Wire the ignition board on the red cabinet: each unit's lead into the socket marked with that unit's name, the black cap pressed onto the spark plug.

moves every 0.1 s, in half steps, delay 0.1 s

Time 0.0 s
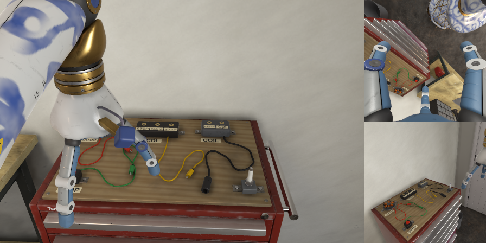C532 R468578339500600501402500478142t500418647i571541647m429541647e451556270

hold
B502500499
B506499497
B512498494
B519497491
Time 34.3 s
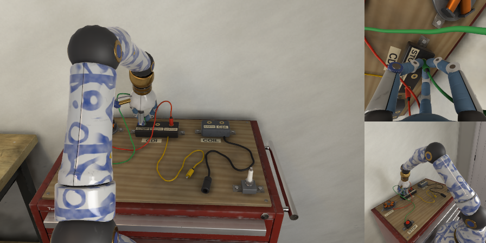C532 R465643484492595532507469595008t500487646i511505645m490508645e459550391

R500500500t500491501i509506502m490504502
R500498500t500491501i509507502m490504502
R500494500
R501490498t500498500i502502500m498501500
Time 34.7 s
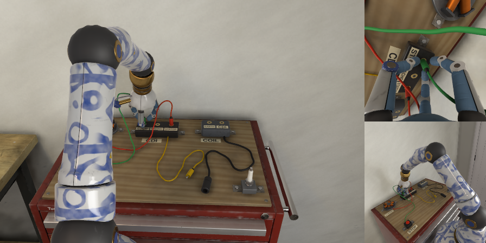C532 R465643484492594532507469595027t500478646i519511646m481511647e459550391

R500486496
R502478488
R506468476
R516456463497500501500
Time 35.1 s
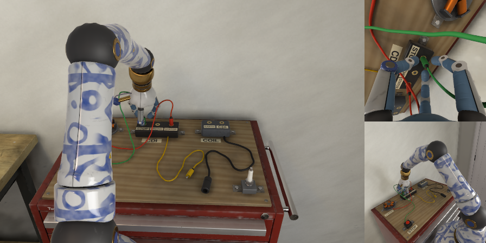C532 R465639482493594532507468595029t500477646i520512646m481511646e459548389

R526448450492502502500
R541450438480508503500
R555458430469512506500
R561470431462512506500
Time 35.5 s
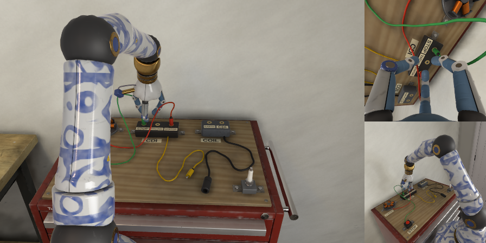C532 R472629471492597524511477597029t500477646i520512646m481511646e460543381

R563478432460512505500
R561488436460512505500
R562496438462514506500
R561502440462514506500
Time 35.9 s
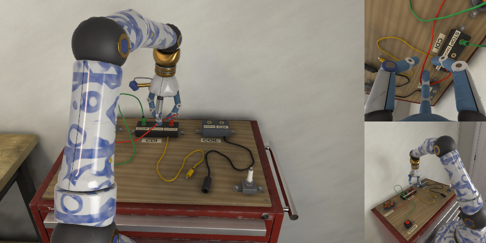C532 R484625457489599499520504598029t500477646i520512646m481512646e465544382

R561506440460514505500m499498500
R564512439460514505500
R573518435461514504500m489492502
R579526432462514502500i499499500m479486505
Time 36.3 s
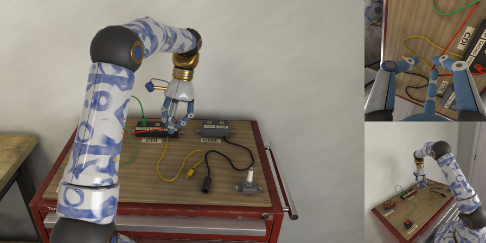C532 R494628446482595474527530591032t500477646i520512646m501525641e470549389

R584532428463516500500m471485507
R508494491502500501500t500501500i495500500m464484507 B500500500
R501482494510498499500i492501500m456485509
R510484478505502498500t500501500i494502500m453483508
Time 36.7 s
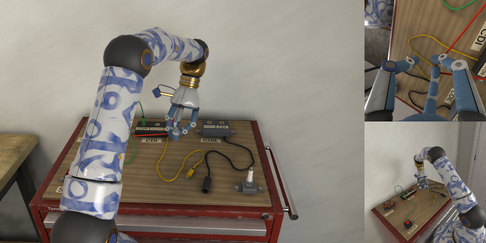C532 R495631445479591464524540589029t500478646i520509646m503523641e474556396

R523502483i498501500m454478506
Ri501500500m453475505
Rm450473504
R523494483m448473504
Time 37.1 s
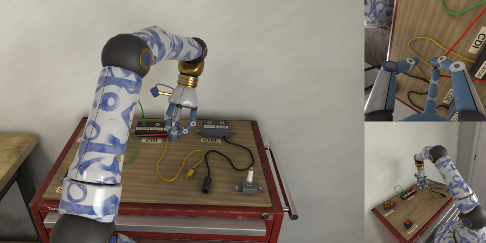C532 R494631444479591464523540589030t500478646i518511647m499527641e473555395

R523496483m448472503
R522494485m448472503
R521494487m448472503
R521496487m448472503
